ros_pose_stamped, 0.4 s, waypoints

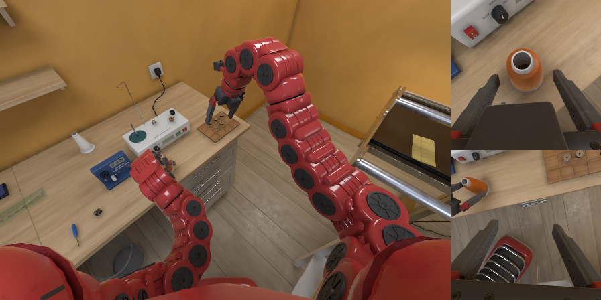R 651 11 307, 19 27 -94, 47 -87 -15, 80. L 615 265 64, 53 10 -84, 19 -98 0, 80. Camera 160 -1 750, 62 -1 -79, -2 -100 0
right_pose: {position: {x: 0.6514, y: 0.0113, z: 0.3071}, orientation: {x: -0.959, y: -0.229, z: -0.126, w: 0.110}}
right_gripper: {position: 0.0800}
left_pose: {position: {x: 0.6155, y: 0.2648, z: 0.0640}, orientation: {x: -0.956, y: -0.090, z: -0.278, w: 0.026}}
left_gripper: {position: 0.0796}

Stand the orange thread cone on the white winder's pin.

right_pose: {position: {x: 0.6512, y: 0.0117, z: 0.3072}, orientation: {x: -0.959, y: -0.229, z: -0.126, w: 0.110}}
left_pose: {position: {x: 0.6394, y: 0.2702, z: 0.0487}, orientation: {x: -0.955, y: -0.090, z: -0.281, w: 0.025}}
